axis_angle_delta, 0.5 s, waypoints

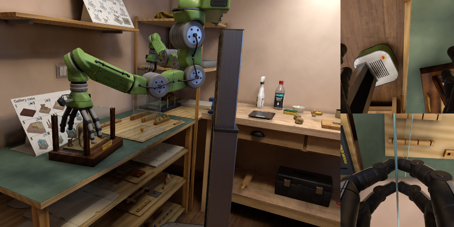R 389 -680 1164, 12 -4 -99, 31 95 0, 0, tips 18 -7 146, 18 6 146, -18 6 146, -18 -7 146. L 439 447 1047, 0 0 -100, 92 -39 0, 126, tips 18 74 147, 18 -74 147, -18 -74 147, -18 74 147. Base. Camera 20 1378 1356, 10 -97 -23, -99 -11 4

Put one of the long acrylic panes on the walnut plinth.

right position: 4.3 10.4 5.5; rotation: -0.38 -0.27 0.89 17.4; gripper: 0.0; thumb: 0.0 2.0 -1.1; index: 0.0 -3.0 -1.9; middle: 0.0 -3.0 -1.9; ring: 0.0 3.0 -1.9
left position: 0.0 0.1 0.0; rotation: -0.99 -0.17 0.01 0.1
base: 0.0 0.1 0.0
